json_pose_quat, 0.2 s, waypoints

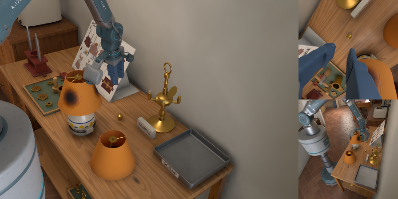R 643 90 234, 16 4 -99, -96 -23 -16, 30. Base. Camera -142 -660 948, 65 47 -59, 62 -78 7
{"arm": {"position": [0.643, 0.090, 0.234], "rotation": [0.064, -0.782, 0.617, -0.051], "gripper": 0.030}, "base": [0.000, 0.000, 0.000]}

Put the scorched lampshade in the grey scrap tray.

{"arm": {"position": [0.621, 0.103, 0.272], "rotation": [0.065, -0.669, 0.737, -0.074]}}
